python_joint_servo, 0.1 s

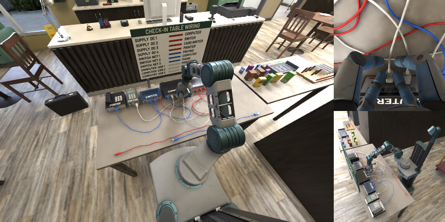R joints 68 -65 41 87 0 47 -48, 595 -176 39, 10 0 -100, 70 71 7, 29, tips 0 -27 157, 27 0 157, 0 21 158, -21 0 158. Torso joints 577. Base. Head -17 54. Camera 10 141 719, 56 -17 -81, -30 -95 0
arm.servo_j([1.184, -1.134, 0.709, 1.514, -0.006, 0.820, -0.835])
arm.gripper.move(0.029)
arm.move_thumb(0.000, -0.027, 0.157)
arm.move_index(0.027, 0.000, 0.157)
arm.move_middle(0.000, 0.021, 0.158)
arm.move_ring(-0.021, 0.000, 0.158)
torso.move(0.577)
base.move(0.000, 0.000, 0.000)
head.move(-0.301, 0.941)

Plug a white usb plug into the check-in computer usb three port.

arm.servo_j([1.181, -1.130, 0.710, 1.508, -0.006, 0.821, -0.834])
arm.gripper.move(0.017)
arm.move_thumb(0.000, -0.016, 0.157)
arm.move_index(0.015, 0.000, 0.157)
arm.move_middle(0.000, 0.019, 0.157)
arm.move_ring(-0.019, 0.000, 0.157)
head.move(-0.300, 0.941)
